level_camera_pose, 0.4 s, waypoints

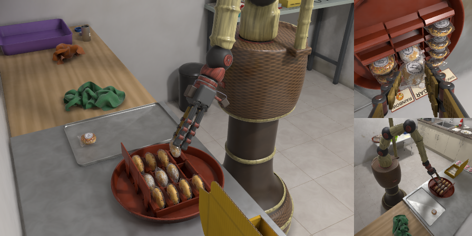R 0 648 911, -45 74 -51, 33 -39 -86, 43. Base. Camera 778, -1 53 85, 100 1 0
R500662478455574449533461414043 B500500500

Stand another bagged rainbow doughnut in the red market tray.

R506669474458574447560479423043
